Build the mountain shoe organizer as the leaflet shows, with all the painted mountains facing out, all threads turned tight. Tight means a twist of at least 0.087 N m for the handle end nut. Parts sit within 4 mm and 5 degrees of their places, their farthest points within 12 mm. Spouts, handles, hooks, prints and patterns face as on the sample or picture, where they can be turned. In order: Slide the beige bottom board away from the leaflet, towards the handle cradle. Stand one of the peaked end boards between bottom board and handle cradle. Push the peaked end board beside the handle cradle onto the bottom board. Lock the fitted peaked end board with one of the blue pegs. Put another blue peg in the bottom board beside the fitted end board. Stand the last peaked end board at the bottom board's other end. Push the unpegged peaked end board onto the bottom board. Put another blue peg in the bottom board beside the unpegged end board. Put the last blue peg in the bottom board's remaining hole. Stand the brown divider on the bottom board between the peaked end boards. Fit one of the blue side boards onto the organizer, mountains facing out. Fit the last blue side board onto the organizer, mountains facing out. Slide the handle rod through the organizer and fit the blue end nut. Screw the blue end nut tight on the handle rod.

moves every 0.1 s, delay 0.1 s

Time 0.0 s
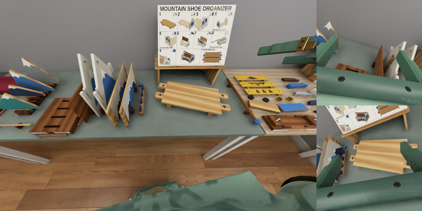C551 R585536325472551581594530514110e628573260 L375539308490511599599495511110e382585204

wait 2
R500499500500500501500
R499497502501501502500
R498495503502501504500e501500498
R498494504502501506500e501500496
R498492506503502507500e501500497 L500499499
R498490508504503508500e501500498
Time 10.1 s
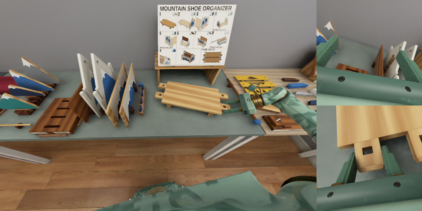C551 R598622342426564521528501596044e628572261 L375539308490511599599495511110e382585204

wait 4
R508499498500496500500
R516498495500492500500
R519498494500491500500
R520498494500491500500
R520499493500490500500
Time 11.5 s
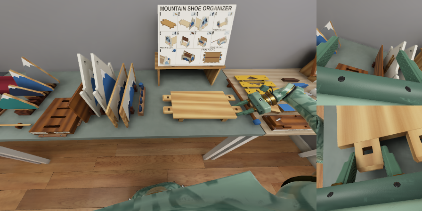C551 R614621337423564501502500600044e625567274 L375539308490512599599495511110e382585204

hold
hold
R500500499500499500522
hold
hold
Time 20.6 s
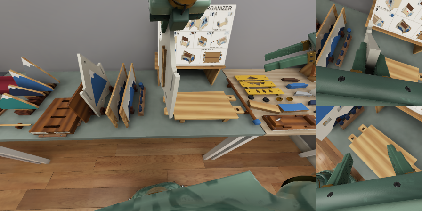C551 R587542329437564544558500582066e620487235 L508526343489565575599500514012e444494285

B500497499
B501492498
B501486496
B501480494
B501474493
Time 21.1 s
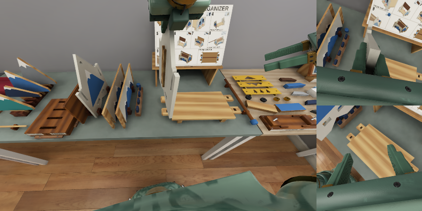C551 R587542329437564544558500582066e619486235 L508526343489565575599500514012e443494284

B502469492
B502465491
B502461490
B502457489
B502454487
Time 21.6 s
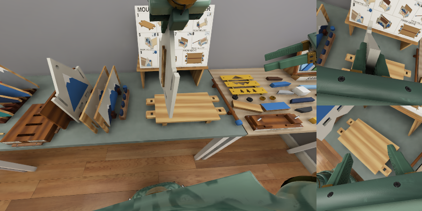C551 R587542329437564544558500582066e618486235 L508526343489565575599500514012e442494284

B502452487
B503450487
B503449486
B502449486
B502449486
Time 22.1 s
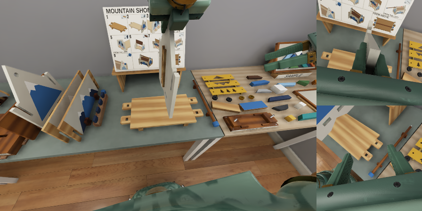C551 R587543328437564544558501582066e617486235 L508526343489565575599500514012e441494283

B502450487
B502453487
B503455488
B503457489
B502461490
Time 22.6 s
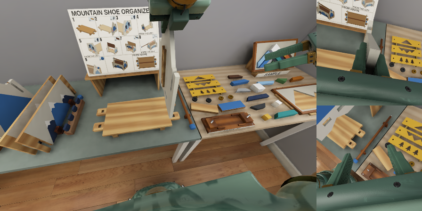C551 R587543329437564544558501582066e618487235 L508526343489565575599500514012e441494284

B501466490
B501471492
B502475493
B502480495
B501486496
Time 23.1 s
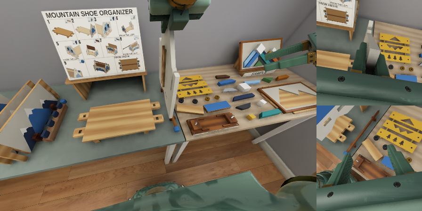C551 R587543329437564544558501582066e619487235 L508526343489565575599500514012e442494284

B500493498
L498498497500500500500
hold
hold
hold
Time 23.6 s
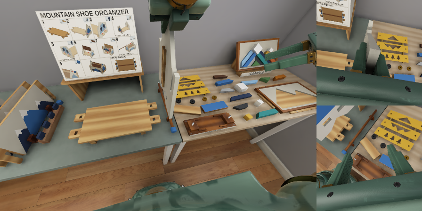C551 R587542329437564544558500582066e621487235 L508526343489565575599500514012e444494285

hold
hold
hold
L500498499
hold
hold
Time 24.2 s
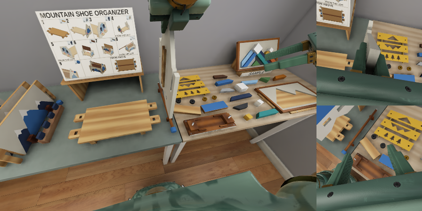C551 R587543329437564544558501582066e620486235 L508526343489565575599500514012e444494285

L499518498
L498537498
L497545498499499500500e497514508
L496545497499498500500e499513507
L497544496499498501500e504511506
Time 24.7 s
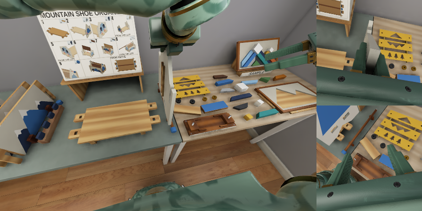C551 R587542328437564544558501582066e620486235 L507542343489565576599499515012e443499287

L497544496499498501500e506510505
L497542497499498500500e505513506
L498539497499498500500e507514506
L498527498e508505502
L498516497499499501500e506503501
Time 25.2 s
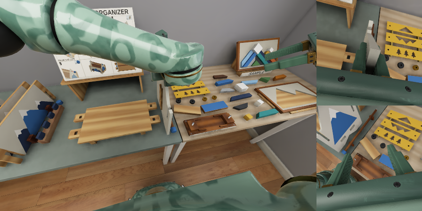C551 R587543329437564544558501582066e620487235 L506566342486564575598499519012e445507291

L499506497e504501500
hold
hold
hold
L500498499
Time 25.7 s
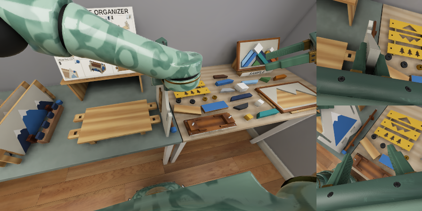C551 R587542328437564544558501582066e620486235 L506568342485565575598500519012e447507291

hold
L498500500
L496501500
L494502500
L493503500
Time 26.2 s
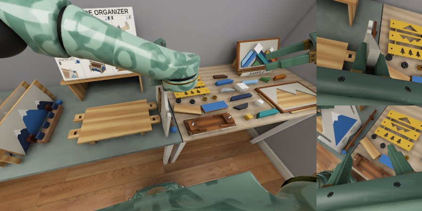C551 R587542328437564544558501582066e620486235 L504569342485565575598500519012e446507291

L493502499
L493500498
L494499498
L495499498
L497499499
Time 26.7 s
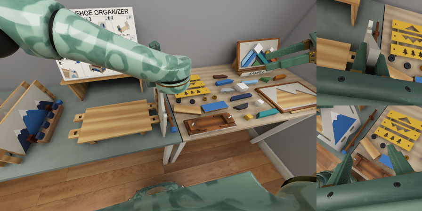C551 R587542328437564544558501582066e620486235 L501570342486565575598500519012e443508292

hold
hold
L499500499500499500510
L499500499500500500505
L500500499
hold
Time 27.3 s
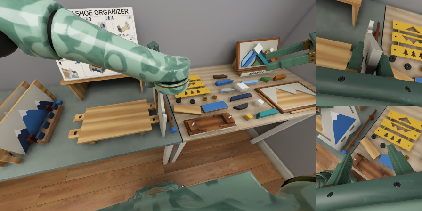C551 R587542328437564544558500582066e620486235 L500570342485564575598499520017e442508292

hold
hold
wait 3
L500491498500500500523
L500481497
L500470495
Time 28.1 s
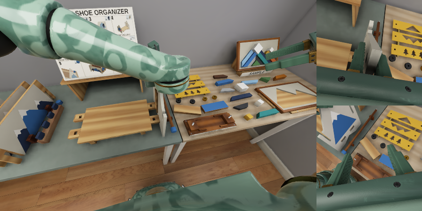C551 R587542328437564544558501582066e620486235 L501569342486565575598500519029e442507291

L500463494
L497466495500503500500
L494472497500507500500
L489479499500512500500
L485485500500516500500
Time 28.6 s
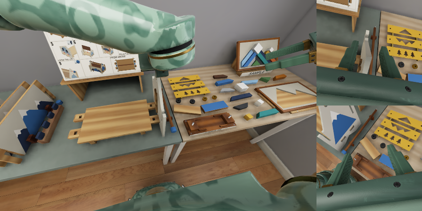C551 R587542328437564544558501582066e620486235 L499552340489565576599499514040e436498287

L483490500500517500500
L484491500500517500500
L486493501500517500500
L488496501500517500500
L490498500500517499500
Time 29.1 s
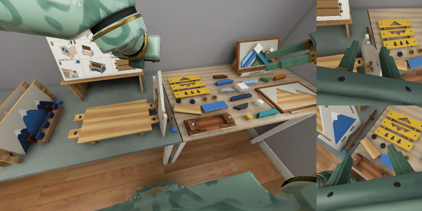C551 R587542328437564544558501582066e620486235 L491546340514565575598500482040e414501283

L491499500500516499500
L493500500501513500500e479510492
L495500500501509500500e487506494
L498500499e493503497
L499500499500501500500
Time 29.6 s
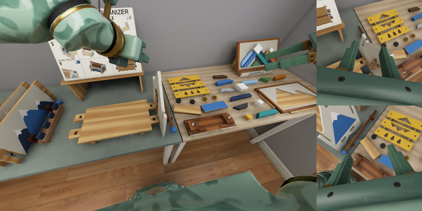C551 R587542329437564544558500582066e620486235 L487547340533564569590500457040e400508279

hold
hold
hold
B500504500
B500513500
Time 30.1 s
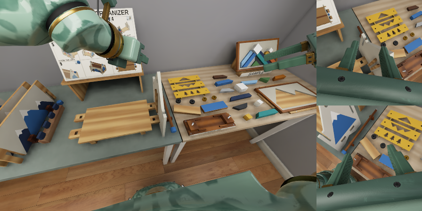C551 R587543329437564544558501582066e620487235 L486547341534564569590500456040e400509279

B500523500
B500533501
B500541501
B500548501
B500553501
